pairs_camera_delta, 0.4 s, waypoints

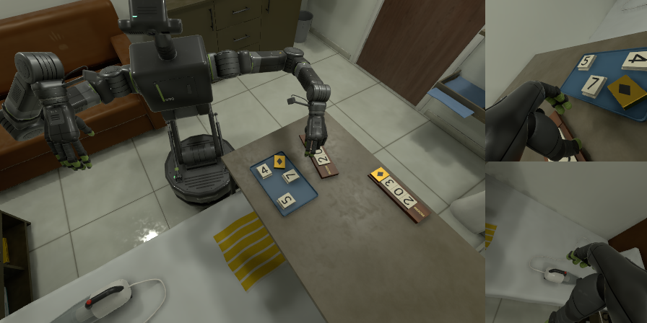R -443 -38 669, 1 53 85, 23 82 -52, 96, tips 15 -12 123, 21 106 124, 4 106 125, -13 107 122, -28 104 102. L 267 -51 955, 0 70 71, 7 -71 70, 48, tips 15 -15 125, 24 -78 125, 7 -78 125, -10 -41 64, -21 -39 58. Base. Camera 849, -1 -54 -84

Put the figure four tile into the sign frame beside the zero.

R: position x=+0 y=+0 z=+0 rotation rx=-0.1 ry=+0.0 rz=+0.0 thumb thumb_x=+0 thumb_y=+0 thumb_z=+0 | L: position x=-102 y=+34 z=-20 rotation rx=+7.1 ry=+19.5 rz=+26.1 grip=-1 thumb thumb_x=+0 thumb_y=+0 thumb_z=+0 index index_x=+0 index_y=+0 index_z=+0 middle middle_x=+0 middle_y=+0 middle_z=+0 ring ring_x=+0 ring_y=+1 ring_z=+2 little little_x=+0 little_y=+0 little_z=+1 | base forward=+0 left=+0 turn_left=+0.0
